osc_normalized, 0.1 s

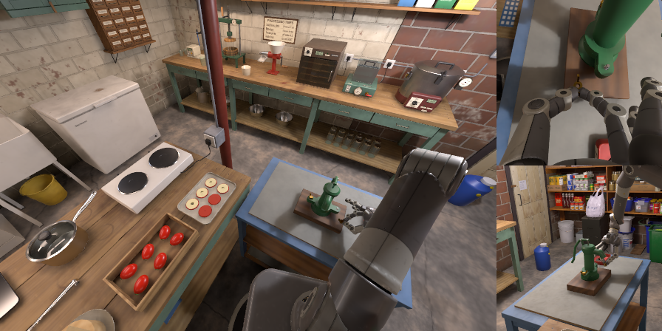R 523 -234 905, 22 53 -82, 96 -28 7, 0, tips 0 -12 175, 30 112 167, 0 8 178, -30 111 168. Base. Camera 18 173 1771, 66 14 -74, 21 -98 0

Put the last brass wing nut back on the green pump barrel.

[0.029, 0.007, 0.084, 0.000, 0.000, 0.000, 1.00, 0.000, 0.000, 0.000, 0.000, -0.013, 0.010, 0.000, 0.000, 0.000, 0.000, 0.000, 0.000, 0.000, 0.000, 0.000]
